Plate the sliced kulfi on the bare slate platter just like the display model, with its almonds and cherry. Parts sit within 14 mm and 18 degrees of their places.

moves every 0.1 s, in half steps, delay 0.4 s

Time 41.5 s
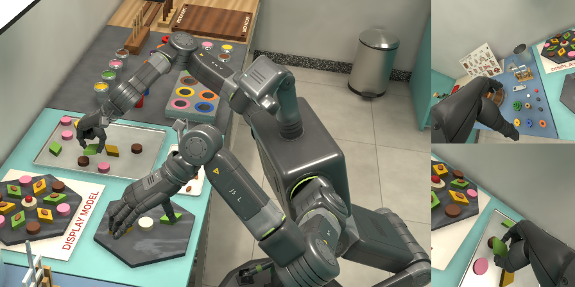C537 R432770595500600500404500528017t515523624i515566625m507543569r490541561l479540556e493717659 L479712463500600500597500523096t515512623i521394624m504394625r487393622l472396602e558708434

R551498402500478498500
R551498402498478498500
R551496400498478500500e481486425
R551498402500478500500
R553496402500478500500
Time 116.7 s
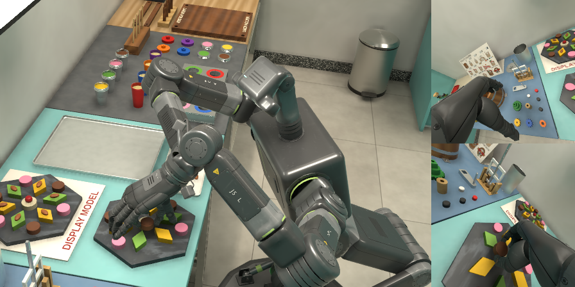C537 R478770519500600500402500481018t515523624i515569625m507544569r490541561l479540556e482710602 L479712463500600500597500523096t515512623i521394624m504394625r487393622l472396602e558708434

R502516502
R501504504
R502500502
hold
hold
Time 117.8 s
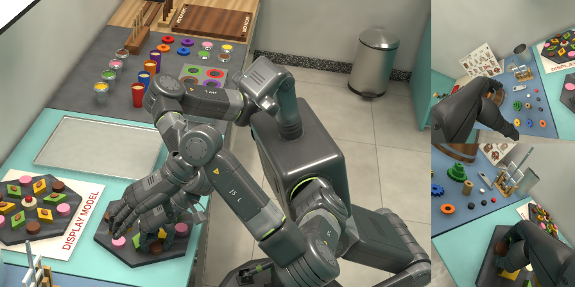C537 R483778508501600500403501477018t515523624i515569625m507544569r490541561l478540555e484714588 L479712463500600500597500523096t515512623i521394624m504394625r487393622l472396602e558708434

hold
hold
R502500502t500502500i500497500
R502502502t499500500i500499500
R502502502t500499500i500501500
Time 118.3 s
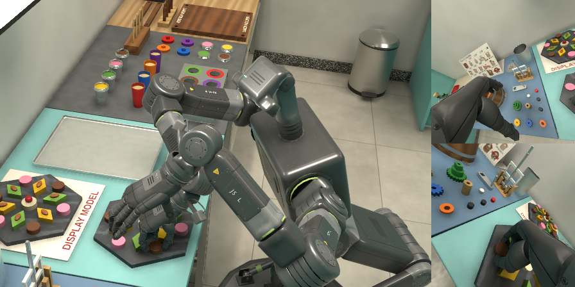C537 R483778508501600500403501477018t514523624i515569625m507544568r490541560l478540555e483714589 L479712463500600500597500523096t515512623i521394624m504394625r487393622l472396602e558708434

Rt500498500i500502500
Rt500498500i500503500
R502496502t500497500i500503500
R502478502t501493500i500508500m500500502r500500502l500500502
R501456504t501494500m500500504r500499503
R498428512m499500505r500498503
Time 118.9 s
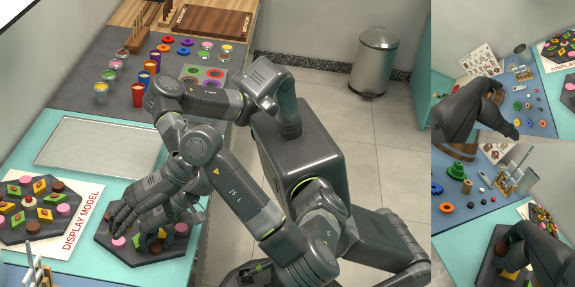C537 R483779508501600500403501477021t514521624i515570626m507544568r490541560l478540555e483715589 L479712463500600500597500523096t515512623i521394624m504394625r487393622l472396602e558708434

R499410524i500502500r500499503l500500502
R497402542
R494408562m500500501r500500502
R490418575l501500501
R489426585r500500501
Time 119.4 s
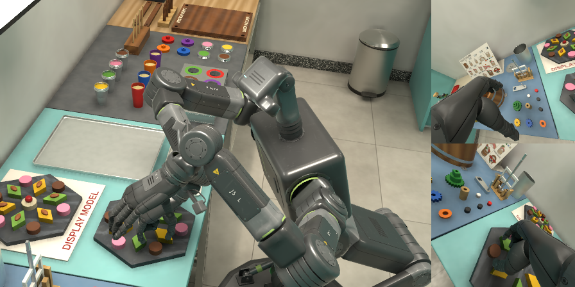C537 R482769510500600500403500477032t515515624i515578626m506544572r490540563l478540557e484711591 L479712463500600500597500523096t515512623i521394624m504394625r487393622l472396602e558708434

R488434593
R488442597l500499501
R487448601e516488601
R487454605
R489456605l501500500
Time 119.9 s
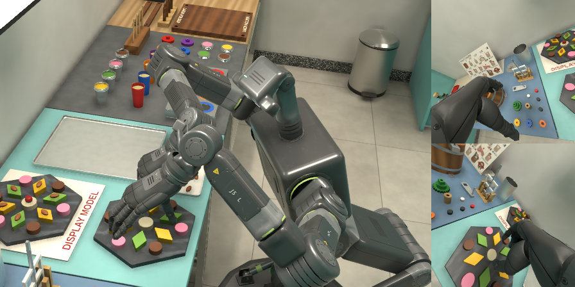C537 R480748527500600500403500477032t515514624i515579626m506544574r490540566l478540559e486701608 L479712463500600500597500523096t515512623i521394624m504394625r487393622l472396602e558708434

R488462607
R486466607
R486468607
R486470609e541526594
R486472609
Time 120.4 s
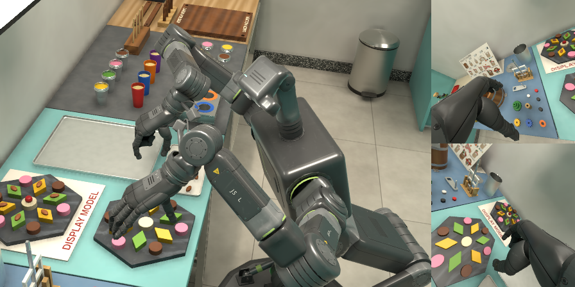C537 R477735553500600499403500477032t515514624i515579626m506544574r490540566l479539559e490699635 L479712463500600500597500523096t515512623i521394624m504394625r487393622l472396602e558708434

R486474609
R486476609
R486478609
R486478609e551536561
R488480609e552536555
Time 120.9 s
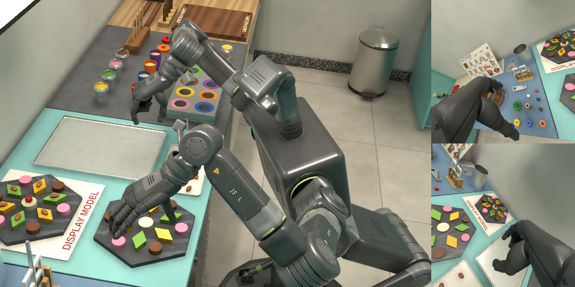C537 R473728581500600500403500477032t515514624i515579626m506544574r490540566l479539559e499706660 L479712463500600500597500523096t515512623i521394624m504394625r487393622l472396602e558708434

R488480607e549534546
R487484599
R489486585
R492490563
R496492544
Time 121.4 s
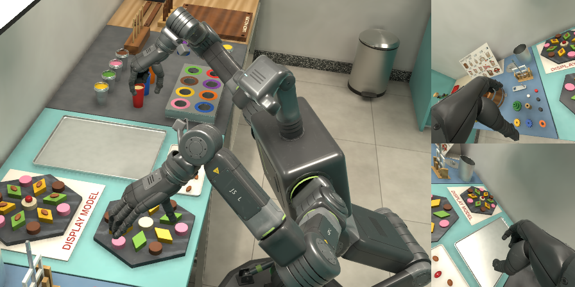C537 R469723610501600500403501477032t515514624i515579626m506544574r490540566l479539559e512716677 L479712463500600500597500523096t515512623i521394624m504394625r487393622l472396602e558707434

R499494522
hold
hold
hold
hold
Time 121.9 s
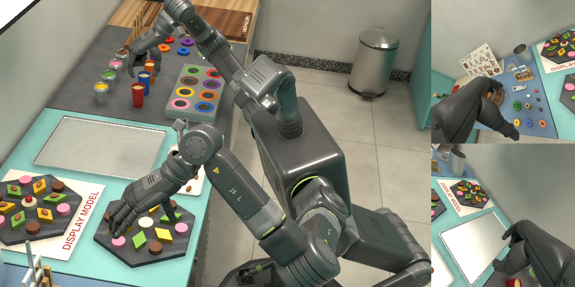C537 R467720628501600500403501477032t515514624i515579626m506544574r490540566l479539559e520723684 L479712463500600500597500523096t515512623i521394624m504394625r487393622l472396602e558708434

hold
R502498496
hold
hold
hold
B499499499
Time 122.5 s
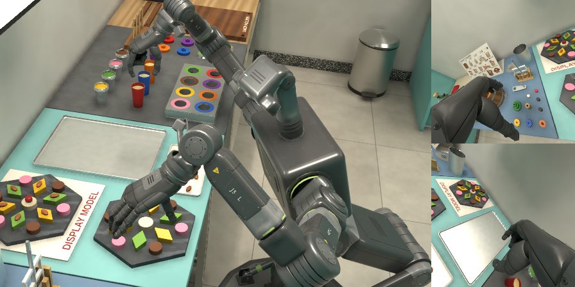C537 R467720628501600500403501477032t515514624i515579626m506544574r490540566l479539559e520723684 L479712463500600500597500523096t515512623i521394624m504394625r487393622l472396602e558708434

B493495493
B482488482
B470479470
B459472460
B453468454
B451467452
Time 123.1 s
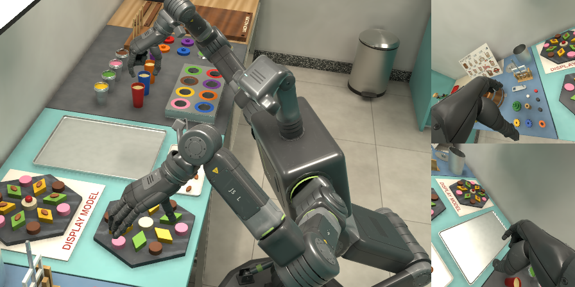C537 R467721628501600500402501478032t515514624i515579626m506544574r490540566l479539559e522723686 L478713464500600500597500523096t515512623i521394624m504394625r487393622l472396602e558708435

B454468454
B460473460
B470480470
B482488482
hold
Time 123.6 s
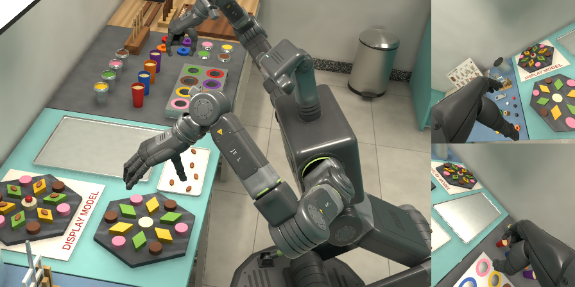C537 R497720666500600500400500492032t515514624i515579626m506544574r490540566l479539559e558723713 L484711502500600500600500508096t515512623i521394624m504394625r487393622l472396602e558707460

hold
hold
hold
hold
hold
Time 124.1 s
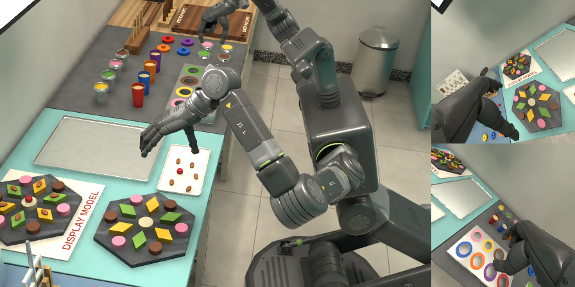C537 R519720687500600499400500502032t515514624i515579626m506544574r490540566l479539559e584723728 L490712524500600500600500499096t515512623i521394624m504394625r487393622l472396602e559708476

hold
hold
hold
hold
hold
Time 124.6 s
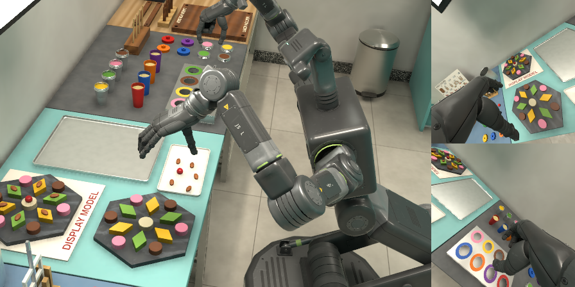C537 R518720686500600500400500502032t515514624i515579626m506544574r490540566l479539559e583723728 L489712524500600500600500499096t515512623i521394624m504394625r487393622l472396602e559707476

Li499500500m500504500
Li498500500m500524497r500516501l500505502
Li496500500m501551480r500543492l502529507
Li495500500m502555456r502563465l506558491
Lm502535456r503549448l507559464
Lm501513472r502523457l505534455
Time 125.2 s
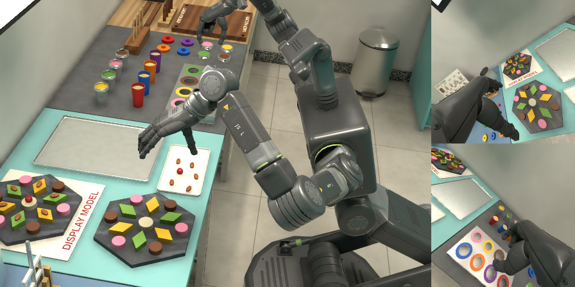C537 R518720686501600500400501502032t515514624i515579626m506544574r490540566l479539559e583723728 L489712524500600500600500499096t515512623i521394624m504396625r487393622l472396602e559707476

Lr501504479l501508467
Lm500501495l500499486
L502498500t500499500i500502500r500500495l500500494
L506508515500498500500t500493501i500507501m500500497
L513518538500496500500t500488501i500512500r500499497
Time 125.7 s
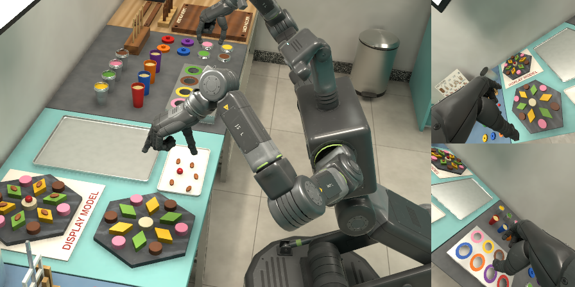C537 R518720686501600500400501502032t515514624i515579626m506544574r490540566l479539559e583723728 L489712524500600500600500499071t515512623i515396624m506456579r490460572l479462569e559707476

L520534565500494500500t500486500i500508499
L524544582500494500500t500487495
L527554592500496500500t500488488i500506490e475492523
L527558592500496500500t500488484i500511483e470492528
L529560592500494500500t501492495i500507496e465492534
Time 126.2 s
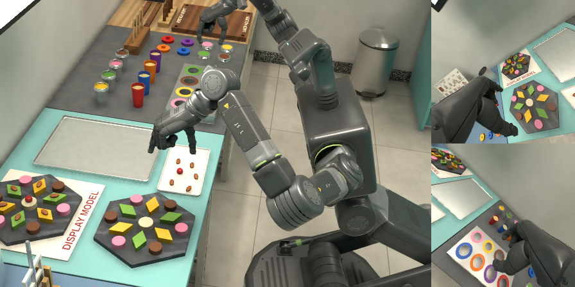C537 R518720686501600500400501502032t515514624i515579626m506544574r490540566l479539559e583723728 L491715529500600500600500501056t515503624i515408627m506456574r490460566l478461559e558708476

L527566590502494500500t499501500i499499499e461494539
L525568586502494500500t500499496i500502494e460494543
L526572582500494500500t499499497i500502496m500500499r500500499
L524580578500494500500t500498498m500500497r500500497l501499498
L521582573502496500500t500499498i500501497m500501500r500500501l501500500
